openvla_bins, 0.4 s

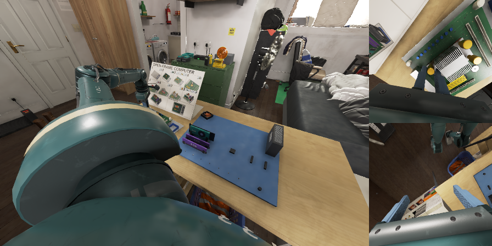R 397 250 17, 0 76 65, -54 -55 64, 110. L -241 -95 786, 0 76 64, -4 64 -76, 20. Base. Head 57 40. Camera 498, 0 -77 -64

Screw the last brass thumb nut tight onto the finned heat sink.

128 128 128 128 128 128 255 128 128 128 128 128 126 1 128 128 128 128 128
